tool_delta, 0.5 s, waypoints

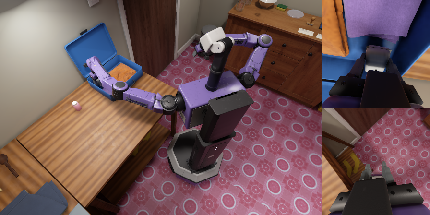R 239 921 1093, -24 88 40, 91 7 41, 31. L -511 1033 944, -16 98 12, -59 0 -80, 58. Base. Camera 1085, -3 83 55, 100 3 0

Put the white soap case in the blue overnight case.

R500500500 L503500518500500500494 B500500500
